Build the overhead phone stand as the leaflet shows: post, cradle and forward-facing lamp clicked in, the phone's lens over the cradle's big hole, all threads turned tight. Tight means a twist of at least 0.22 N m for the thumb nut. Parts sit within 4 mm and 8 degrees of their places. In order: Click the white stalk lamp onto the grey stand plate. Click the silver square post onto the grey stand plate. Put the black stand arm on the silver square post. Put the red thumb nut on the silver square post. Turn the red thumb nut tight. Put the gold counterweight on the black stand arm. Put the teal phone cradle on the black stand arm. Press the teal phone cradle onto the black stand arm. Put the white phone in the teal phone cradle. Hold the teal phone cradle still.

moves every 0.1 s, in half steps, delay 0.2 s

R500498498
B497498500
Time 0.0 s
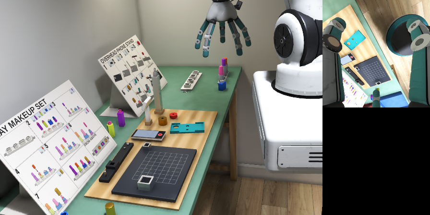C525 R544583541500600500484500401158t500410647i585472647m553573647r447573647l415472647e563467457

B491492500
B483483500
B475476500
B468471500
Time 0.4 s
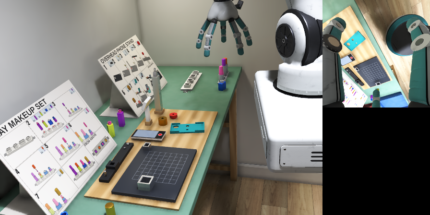C525 R546583542500600500484500401158t500410647i585472647m553573647r447573647l415472647e565467458

B465468500
R502500500 B464467500
B466468500
B471472500
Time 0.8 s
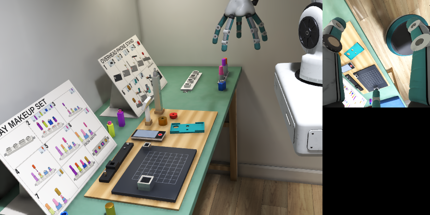C525 R561583552500600500484500401158t500410647i585472647m553573647r447573647l415472647e580467467

B477478500
B484486500
B493494500
hold
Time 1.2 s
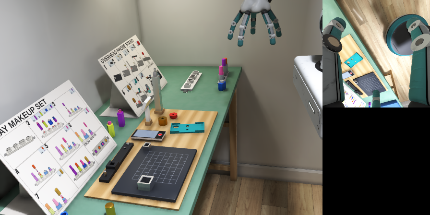C525 R577583563500600500484500401158t500410647i585472647m553573647r447573647l415472647e595467478

hold
hold
hold
hold
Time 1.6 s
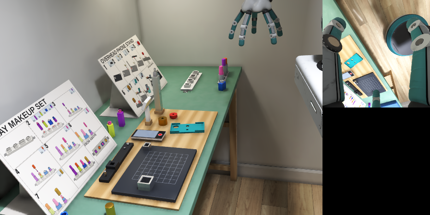C525 R577583563500600500484500401158t500410647i585472647m553573647r447573647l415472647e597467479

hold
hold
hold
R500506498e500506500
R500520498e500520500
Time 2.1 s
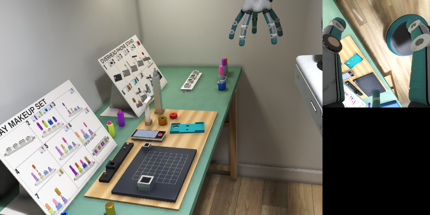C525 R578583564500600500484500401158t500410647i585472647m553573647r447573647l415472647e597467479

R500534498e500536500
R500546500e500544502
R500550500e498546504
R500548498e500544504
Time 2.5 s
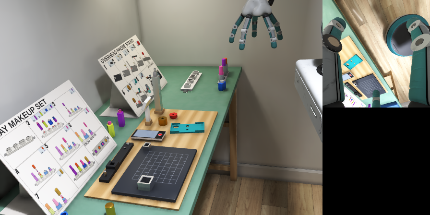C525 R578586563500600500484500401158t500410647i585472647m553573647r447573647l415472647e597471479

R502542498e500540500
R502536498e500540498
R500534498e500540496
R500526498e502538494
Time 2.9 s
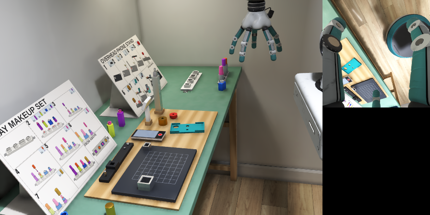C525 R578599564500600500484500401158t500410647i585472647m553573647r447573647l415472647e597481480

R500512498e502522494
hold
hold
hold
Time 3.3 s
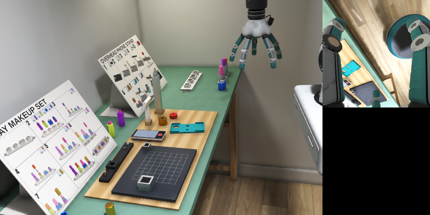C525 R578604563500600500484500401158t500410647i585472647m553573647r447573647l415472647e597489479

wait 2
Ri504499498l496499498
Ri512496494l488496494
Ri513496493l487496493
Ri517495490l483494490
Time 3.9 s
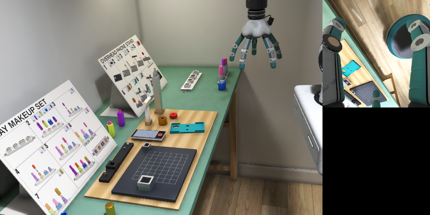C525 R578604563500600500484500401158t500410647i586472646m553573647r447573647l414472646e597488479

Ri513496491l487496491
Ri512496491l488496491
Ri509497492l491497493
Ri506498495
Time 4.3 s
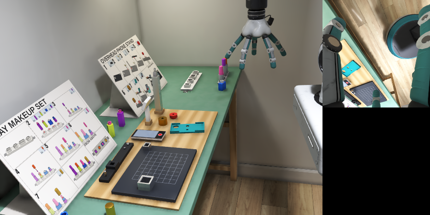C525 R578604563500600500484500401158t500410647i604466637m553573647r447573647l396466637e597488479

Rt500501500m499499500r501499500
R486502500504508502500t500505500m497496500r503496500
R468504501508518506500t500508500m495494500r505494500
R446508500512528512500t500510500m494492500r506492500
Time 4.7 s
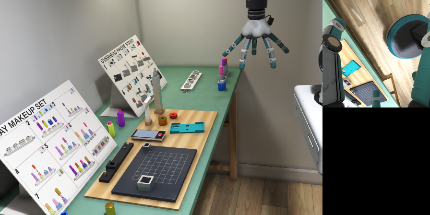C525 R578604563500600500484500401158t500410647i612464629m553573647r447573647l388463630e597488479

R428512500516538516500t500510500m494492500r506492500
R414516501521548519500t500508500m494491500r506491500
R402518503521552523500t500506500m494491500r506491500
R394520503517554529500t500505500m494491500r506491500
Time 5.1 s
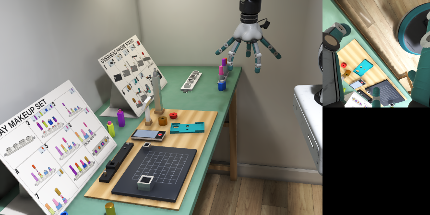C525 R569606564495600508468505406144t500420647i613463629m547565647r453565647l388464630e595488477

R390522503513556532500t500506500m494491500r506491500
R386522503505558536500t500507500m494491500r506491500
R380522506499560538500t500508500m493491500r507491500
R376522508489560538500t500508500m493491500r507491500
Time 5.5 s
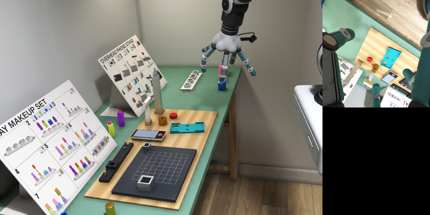C525 R543611566482595527428506431118t500430647i613464629m538553647r462553647l389464630e590489477

R374524508481560539500t500508500m493491500r507491500
R374524508473558537500t500508500m493491500r507491500
R376522508465554533500t500508500m493490500r507490500
R380520510459552529500t500509500m493490500r507490500
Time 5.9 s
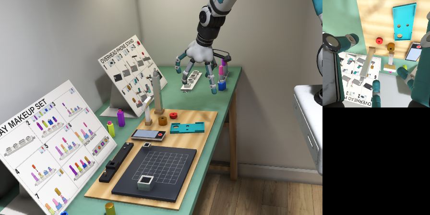C525 R516616567470590532407479471094t500439647i613464629m531542647r469542647l389464630e579494483

R384522510457550527500t500510500m493490500r507490500
R400534509465540521500t500510500m496495500r504495500
R420544508474528515500t500511499m496495499r504495499
R448544508486514508500t500511499m497496499r503496499
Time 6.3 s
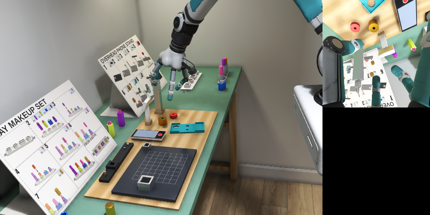C525 R489621569461590520411458519068t500450647i613464629m522531647r478531647l389464630e566505493

R472536505496504504500t500511500
R490520502t500504499m497496499r503496499l499500499
R498504500500500502500t500516493i496501503m490486493r510486493l501500501
Rt500502500i500499500m500500501r500500501l499500498
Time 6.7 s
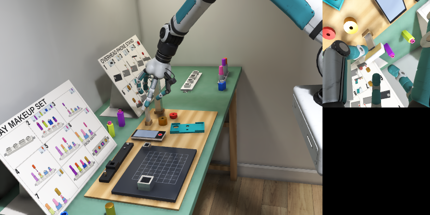C525 R476631570458590514418456536051t500464646i613464629m519526646r481526646l389464630e558516499

Rt500504499i500499500m498498499r502498499l499500499
Rt500495503i502499498m505507503r495507503l497499497
Rt500498502
R504498498
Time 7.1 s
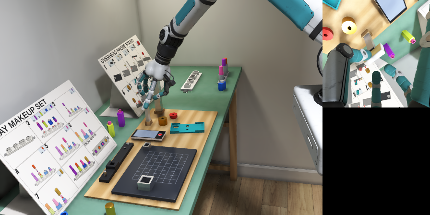C525 R475632571457589514418455536037t500471645i612463630m515521645r485521645l390464632e558517500

R504496498i503500498
hold
Ri502500498
hold
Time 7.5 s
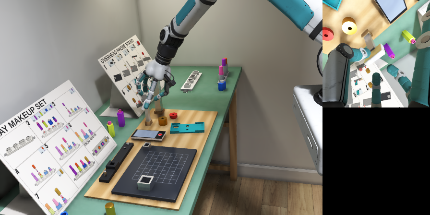C525 R476632571457589514418455536045t500469647i611464631m518525646r482525646l389464631e558517500

hold
R496516500t500503500m499498500r501498500l499500499
R488536502t500505500m498497500r502497500
R484542504t500505500m498497500r502497500
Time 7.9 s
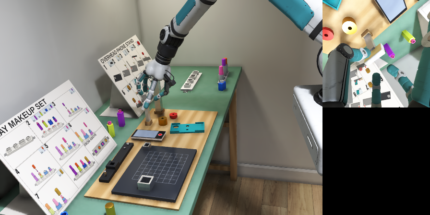C525 R475632571457589514418455536045t500469647i613464629m518525646r482525646l389464630e558516500

R486534504t500505500m498497500r502497500
R490524502t500505500m498497500r502497500
R494512502t500505500m498497500r502497500
R498506500t500505500m498496500r502496500
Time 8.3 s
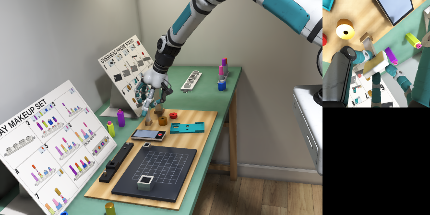C525 R472641572457589514418455536036t500476647i613464629m516522646r484522646l390464632e554523502

Rt500505500m498496500r502496500
Rt500505500m497496500r503496500
Rt500505500m497497500r503497500
Rt500505500m497496500r503497500
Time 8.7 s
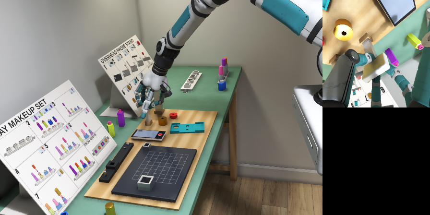C525 R471642572457589514418455536027t500481647i613464629m514518646r486518646l390464632e553525503

Rt500505500m497496500r503496500
Rt500505500m497496500r503496500
Rt500500499m498498500r500500499
Rt500517489i498501502m491487491r509487491l499500499
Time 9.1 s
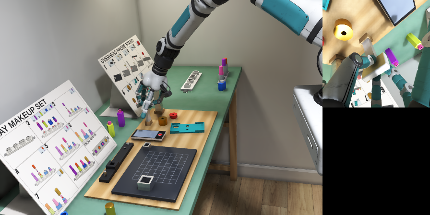C525 R471642572457589514418455536017t500487647i613464629m510514647r489515647l390464632e553525503

Rt500532474i494502505m483476479r517475479l502500501
Rt500540460m479469468r522469469l505501504
R502492498t500539461i494502505r520470470l506502504
R502486498t500538462i494502505m481470470r519470471l504501503
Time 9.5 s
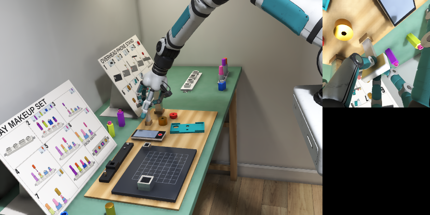C525 R471642572457589514418455536011t500489646i609465632m507512646r492513645l393465634e553525503

R500476498i494502505r518470472l502501502
R500468498i494502504
R502460498t500538463i494502504l499500500
R502456498i493502504m483469471
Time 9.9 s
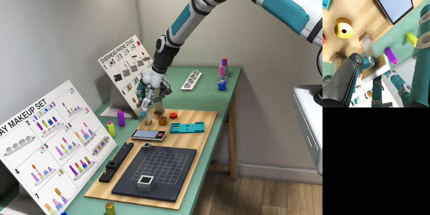C525 R471639572457589514418455536010t500489645i603467638m507512645r493513645l400467640e554524503

R502466498i493502504r517469472
R502486498500502500500i493502504m483469470l501500500
Ri494502503
hold
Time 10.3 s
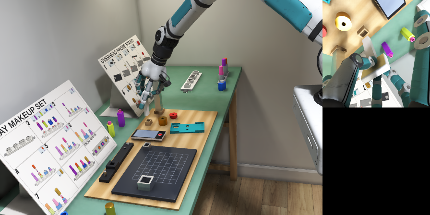C525 R471632572457589514418455536010t500490645i596469642m507512645r493513645l401468640e556519501

hold
R501494480500498500500
R503492458i499500501m484468471r516469472
R502488432500498498500
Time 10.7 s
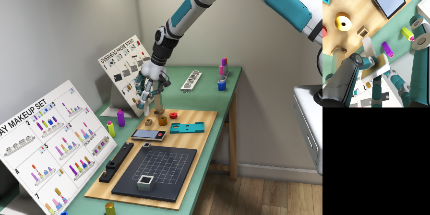C525 R471632572457589514419455537010t500489645i590471645m507512645r493513645l405469643e555519500

R501486410500496498500
R501484390500496498500
R502484378500496498500
R502484374500494496500
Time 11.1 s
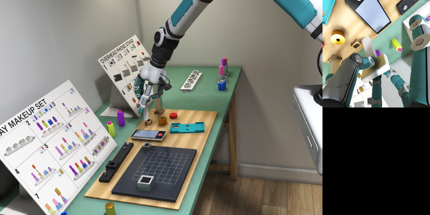C525 R471631558458590514417456535010t500489645i590471645m507512645r493513645l405469643e556512493

R502486378498494496500
R503498392i500500499m485467470r515468472
R501512412498496498500
R500524448
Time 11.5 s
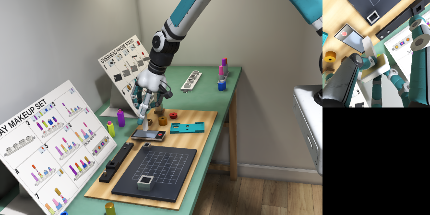C525 R472628531459591512415458532010t500489645i589471646m507512645r493513645l405469643e559502480

R501530478
R502522496
hold
Rm486467471r514468473
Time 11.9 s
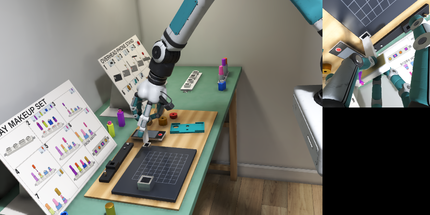C525 R472633518460591511414459531010t500489645i589471645m507512645r493512645l405469643e557501476

R504496500
hold
R502502500500498500500
R500506502
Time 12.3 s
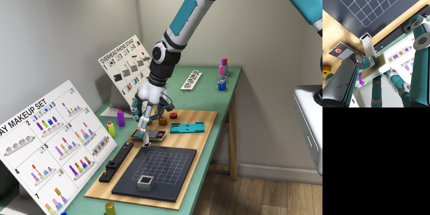C525 R472634518460591511414459531010t500489645i589471645m507512645r493512645l405469643e557502476

R502510502
R502512500
R502516500m487467471r513468474
R502518500
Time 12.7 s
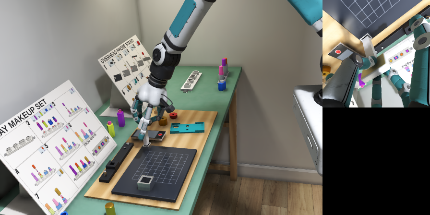C525 R472635519460591510414459530010t500489645i589471645m507512645r493512645l405469643e556503477

R500518500
R500518500
R500520500
R498526500
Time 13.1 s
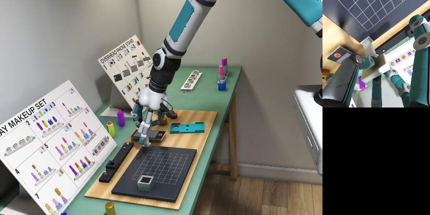C525 R471639519460591510414459530010t500489645i589471645m507512645r493512645l405469643e554505478

R498528500m480470470r520470470
R496530500
R496530502
R496528502
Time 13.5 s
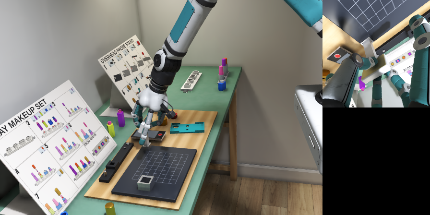C525 R472640519459591511414458530010t500490644i589471645m506513645r493514645l405469643e553505478

R496518502
R498508500
R500498500
R502490500
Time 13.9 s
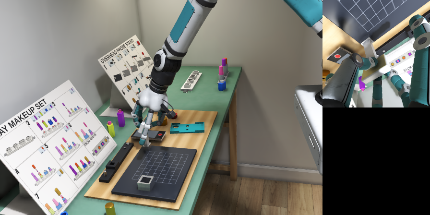C525 R472640519460591510414459530010t500491644i589471645m506514645r494514645l405469643e553506478

R502490500
hold
hold
R502492500t500522484m489483487r511483487l497499498
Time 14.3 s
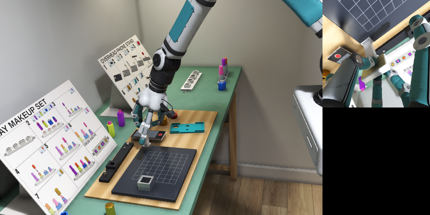C525 R472639519460591510414459530010t500490645i589471645m506513645r494513645l405469643e554505478

R502494500t500501500m499500500r501500500l499500500
Rt500499500m500501500r500501500
R504494500m500501500r500501500
R510480498t500501498r500500499
R518462499502498500500t500501498i502500499m501501499r499501499
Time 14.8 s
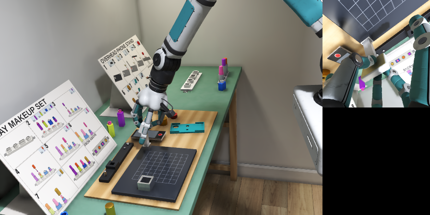C525 R472639519460591510414459530014t500487647i589471645m507514646r493514646l405469643e554504478

R528446515508490498500t500495499i506498497m503504500r497504500l496499497
R533438539518478495500t500489499i514495492m507507501r493507501l490497493
R532452573532462491500t500486501i514495492m509509502r491509502l487496491
R527470599542448487500t500487501i512496492m509510501r490510501l488496490
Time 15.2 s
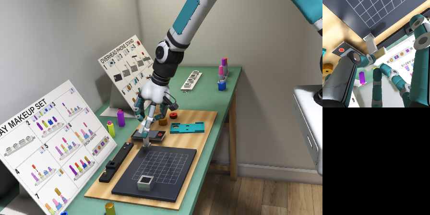C525 R475631520460591512413458526017t500485645i591471644m508515645r492515645l404469643e559500476

R524478615543442483500t500488501i510497492m508510500r491510501l494498495
R524478619541442483500i508498493l494498494
R524476615535444483500i506498495m503503500r497503500l493498494
R523478607529444483500l496499496
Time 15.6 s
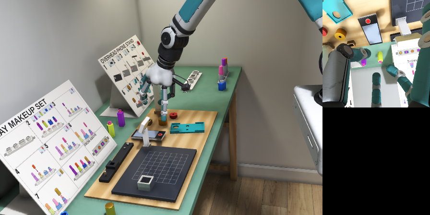C525 R481623540462590523408465482047t500468646i607465634m518526646r481526646l393465635e564499479

R523480601524446485500l496499496
R521482595518450487500l497499497
R521480595514448490500l498499498
R521478601512444490500
